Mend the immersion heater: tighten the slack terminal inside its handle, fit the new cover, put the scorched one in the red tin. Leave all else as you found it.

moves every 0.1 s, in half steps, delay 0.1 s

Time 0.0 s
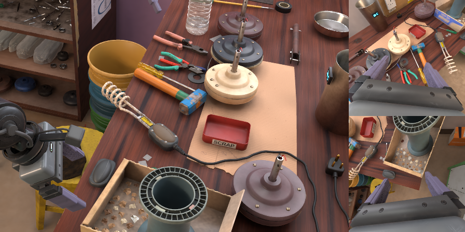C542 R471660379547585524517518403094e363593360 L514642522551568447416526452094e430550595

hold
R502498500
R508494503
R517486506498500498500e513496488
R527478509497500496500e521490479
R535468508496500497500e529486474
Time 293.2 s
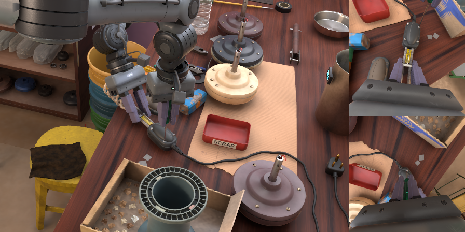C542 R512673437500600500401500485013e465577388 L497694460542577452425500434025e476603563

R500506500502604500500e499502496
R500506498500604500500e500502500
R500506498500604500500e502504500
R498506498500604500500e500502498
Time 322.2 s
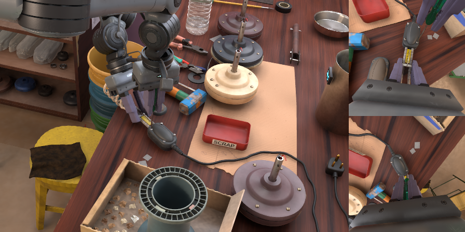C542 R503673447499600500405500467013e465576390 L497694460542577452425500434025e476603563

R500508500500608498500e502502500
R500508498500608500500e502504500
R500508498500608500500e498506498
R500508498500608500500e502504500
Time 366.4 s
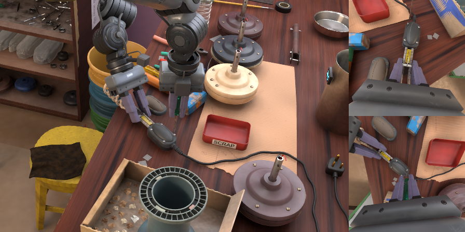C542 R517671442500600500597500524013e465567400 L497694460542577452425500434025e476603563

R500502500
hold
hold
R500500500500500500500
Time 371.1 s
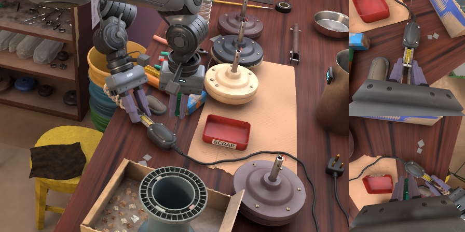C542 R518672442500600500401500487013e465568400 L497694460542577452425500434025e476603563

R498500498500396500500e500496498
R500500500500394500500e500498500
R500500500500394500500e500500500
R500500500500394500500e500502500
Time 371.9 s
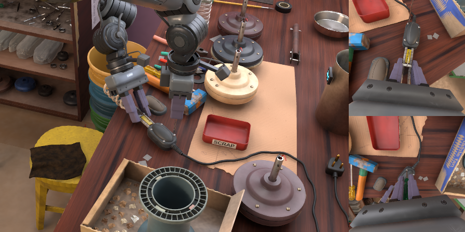C542 R517672442500600500518500402013e465568400 L497694460542577452425500434025e476603563

R500500500500394500500e500500500
R500500500500394500500e500502500
R502500500500394500500e500500500
R502500498500394500500e500496498
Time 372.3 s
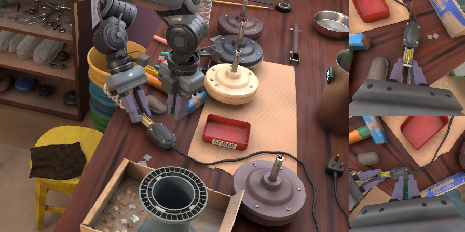C542 R517672442500600500584500446013e465568400 L497694460542577452425500434025e476603563

R500500500500394500500e500498500
R500500500500394500500e500502500
R500502500500402502500
R500506498500440502500
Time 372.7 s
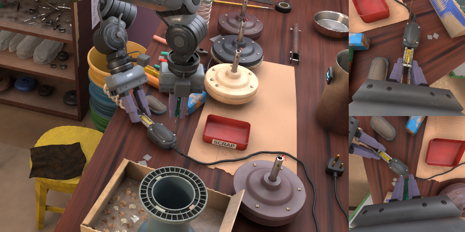C542 R518672442500600500597500524013e465567400 L497694460542577452425500434025e476603563

R502510500500486500500
R502508500500542498500
R500508500500586498500
R498508498500604500500
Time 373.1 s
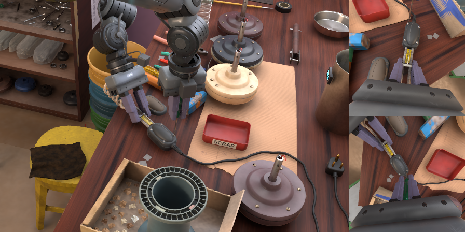C542 R518672442500600500598500518013e466570400 L497694460542577452425500434025e476603563

R498508498500608500500
R498508500500610500500
R498508500502610500500
R498508500502610500500
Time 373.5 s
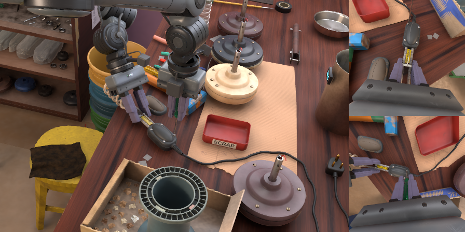C542 R518673442500600499581500441013e466576397 L497694460542577452425500434025e476603563

R498508500500608500500e500516498
R498508500500608500500e500506500
R498508500500610500500e498508498
R500508500500610500500e500506500
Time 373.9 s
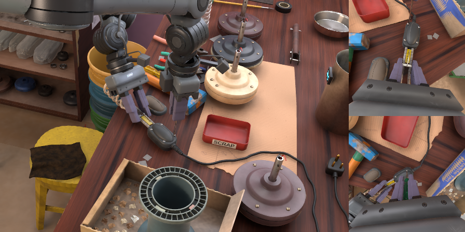C542 R517673442500600500513500401013e466578397 L497694460542577452425500434025e476603563

R500508500500608500500e500506498 Le500500500
R498506500500610498500e501506496
R500508500500610498500e500502498
R500508500500608500500e498500502
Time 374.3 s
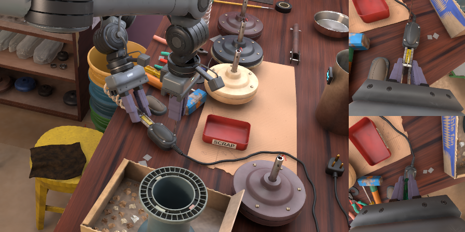C542 R517673442500600500436500423013e466578396 L497694460542577452425500434025e476603563

R500508500500610500500e500504502
R500508500500610500500e500506500
R500508500500608500500e500506500
R500508500500608500500e500506500
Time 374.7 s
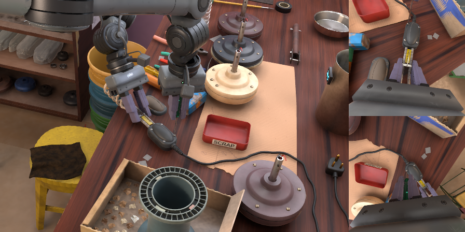C542 R518673442499600500400500494013e466578397 L497694460542577452425500434025e476603563

R500508498500610498500e501504496
R500508498500610498500e499500496
R500508498500610500500e502510500
R500508498500610500500e502510500
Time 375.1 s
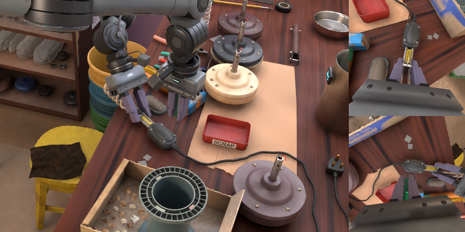C542 R518673442500600500427500568013e466578396 L497694460542577452425500434025e476603563

R500508498500600500500e500500500
R500508498500564500500e500496502
Re500500502
hold
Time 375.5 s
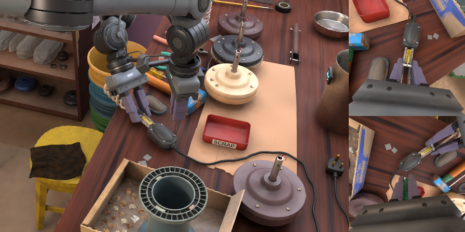C542 R518673442500600501475499597013e466578397 L497694460542577452425500434025e476603563

hold
R498500498
R498494498500494500500
R500494500500456500500
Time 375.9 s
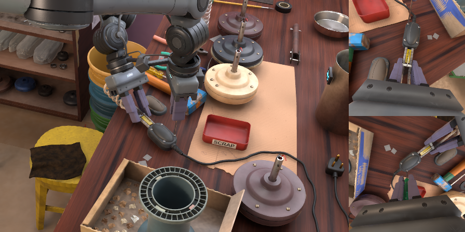C542 R517672442500600500475500597013e466577396 L497694460542577452425500434025e476603563

R502496502500416500500
R500500502500398500500
R500500500500396498500
R498500498500396498500e497466510
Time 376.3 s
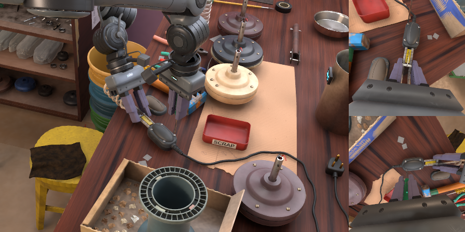C542 R518672442500600500417500556013e466572398 L497694460542577452425500434025e476603563

R500500498500394500500
R500500500500394500500e499488506
R500500500500394500500e500500500
R498500500500394500500e500502500
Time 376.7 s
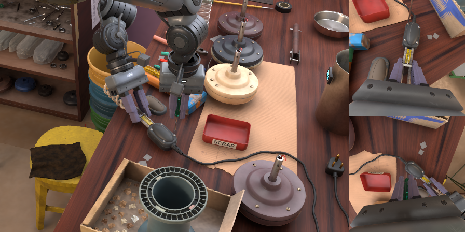C542 R517672442500600500403500478013e465568399 L497694460542577452425500434025e476603563

R500498500500394500500e500500500
R500500500500394500500e500500500
R500500500500394500500e500498500
R500500500500394500500e500498500
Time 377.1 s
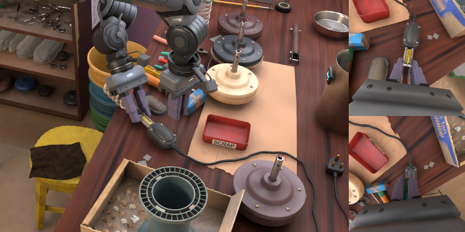C542 R517672442500600500441500419013e465568399 L497694460542577452425500434025e476603563

R500500500500394500500e500498500
R500500500500394500500e500500500
R500500498500394500500e500500500
R500500498500394500500e501506494
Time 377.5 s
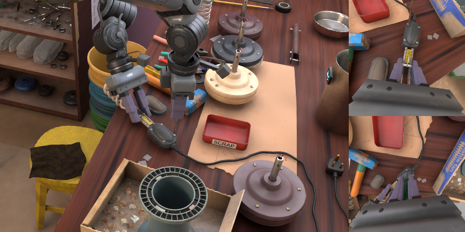C542 R517672442500600500529500404013e465568400 L497694460542577452425500434025e476603563

R500500498500394500500
R500502500500394500500e500498500
R500500502500394500500e500500500
R500500500500396500500e500502500
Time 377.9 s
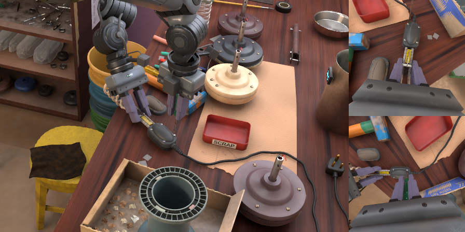C542 R517672442500600500589500455013e465568400 L497694460542577452425500434025e476603563

R502498500500394500500e500502500
R502500498500394500500e500500500
R500502500500402500500e500498500
R500508500500440500500
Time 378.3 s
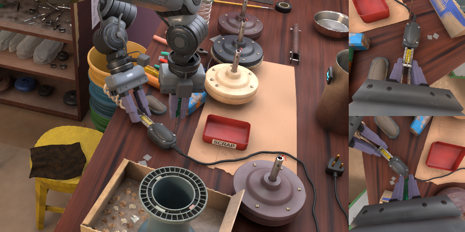C542 R518672442500600500595500532013e465568400 L497694460542577452425500434025e476603563

R500512500500486500500
R500508500500542500500
R498508500500586500500
R498508500500604500500
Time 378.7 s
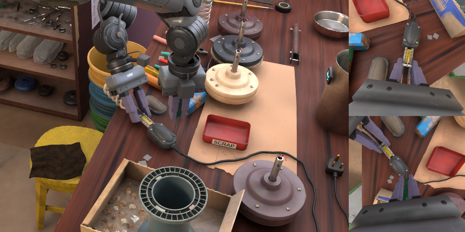C542 R518673442500600499600500509013e466571399 L497694460542577452425500434025e476603563

R498508500502608500500
R498508500502610500500
R498508500502610500500
R498508500500610500500
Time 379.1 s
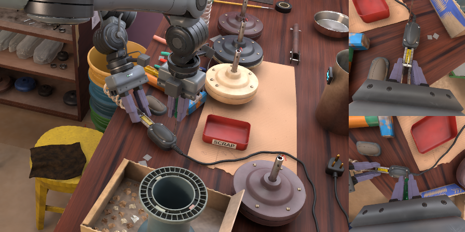C542 R518673442500600500575500434013e466577397 L497694460542577452425500434025e476603563

R498508500500610500500e498512498
R498508500502608500500e502500498
R498508500500608500500e500500502
R500508500500610500500e502506502
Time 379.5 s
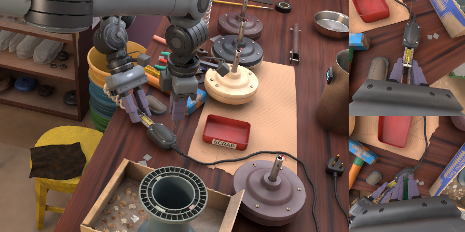C542 R517673442500600500503500400013e466578397 L497694460542577452425500434025e476603563

R500508500500610500500e500504500
R500508500500610500500e498506500
R500508500500608500500e500510498
R500508500500608498500e499504496
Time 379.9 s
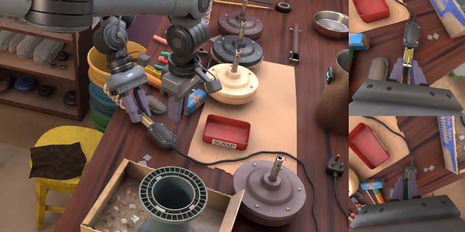C542 R518673442499600500436500423013e466578397 L497694460542577452425500434025e476603563

R500508500500610498500e500498498
R500508500500610500500e502502502
R500508500500608500500e500506500
R500508498500610500500e500504498
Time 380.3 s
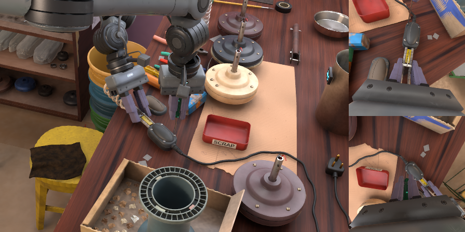C542 R518673442500600500400500504013e466578396 L497694460542577452425500434025e476603563

R500508498500610500500e502504500
R500508498498610500500e501510504
R500508498498608500500e499504504
R498508498500608500500e500502498
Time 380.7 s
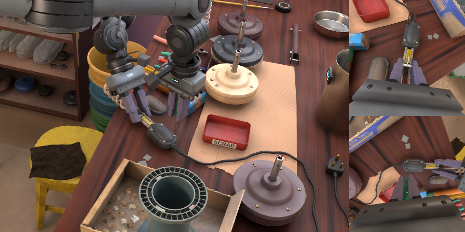C542 R518673442500600500427500569013e466579397 L497694460542577452425500434025e476603563

R498508498500602500500e500504498
R498508498500564500500
R498508498500524500500
hold
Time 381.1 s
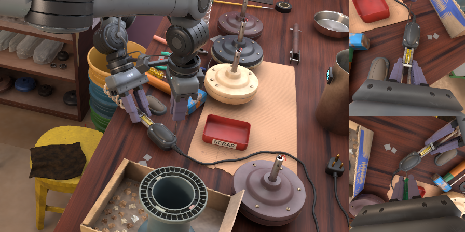C542 R518673442500600500476500597013e466579396 L497694460542577452425500434025e476603563

hold
R498500498
R498494498498494500500
R500494500498456500500
R502496502500416500500
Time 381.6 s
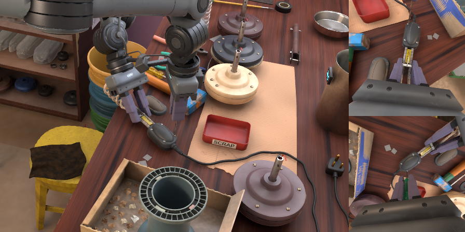C542 R517672442500600500470500595013e466577396 L497694460542577452425500434025e476603563

R500498500500398500500
R500500500500394500500e499466510
R500500500500394500500
R500500500500396500500
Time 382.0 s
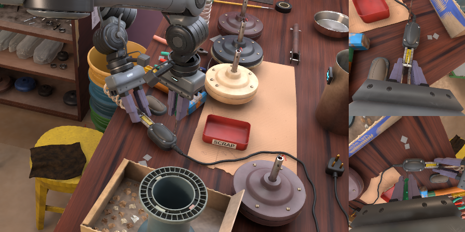C542 R518672442500600500412500547013e466571399 L497694460542577452425500434025e476603563

R498500500500396500500e499482506
R498500500500394500500e500494500
R500500500500394500500e500502500
R500500500500394500500e500500500
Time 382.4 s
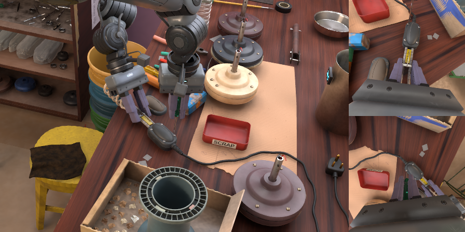C542 R517672442500600500405500468013e466569399 L497694460542577452425500434025e476603563

R500500500500394500500e500498500
R500500500500394500500e500498500
R500500500500394500500e500500500
R500500500500394500500e500500500
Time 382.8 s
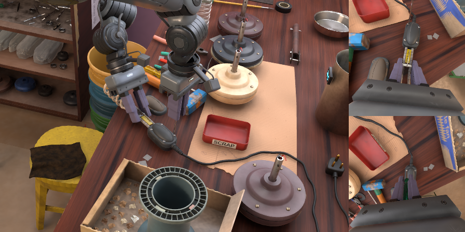C542 R517672442500600500459500409013e465569399 L497694460542577452425500434025e476603563

R500500500500394500500e500498500
R500500500500394500500e500500500
R500500500500394500500e500500500
R500500498500394500500e500500498
